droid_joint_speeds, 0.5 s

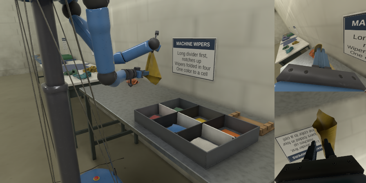R joints -48 2 83 -85 -34 95, 543 108 215, 97 24 -10, -23 97 10, 28. L joints -33 26 85 -80 -92 -138, 631 124 393, 56 81 -17, 69 -57 -44, 2. Torso joints 815. Base. Camera -270 -1125 512, 49 82 -29, 85 -52 -5

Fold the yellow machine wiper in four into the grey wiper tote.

[0.08, 0.14, -0.19, -0.07, 0.08, 0.08, 0.70, 0.00, 0.00, 0.00, 0.00, 0.00, 0.00, 1.00, 0.000, 0.000, 0.000, 0.000]
